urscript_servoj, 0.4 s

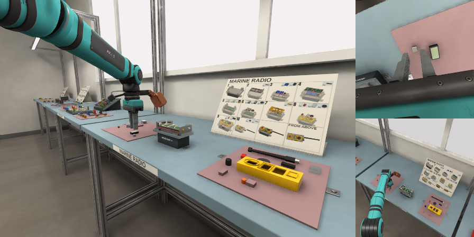R joints -38 8 96 0 75 40, 593 421 48, 1 0 -100, 3 100 0, 23. Camera 277 -254 216, 64 75 -18, 76 -65 -1
servoj([-0.6715, 0.1478, 1.6749, -0.0081, 1.3140, 0.7000])
rq_move(202)

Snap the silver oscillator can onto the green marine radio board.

servoj([-0.6713, 0.1488, 1.6803, -0.0057, 1.3061, 0.6986])
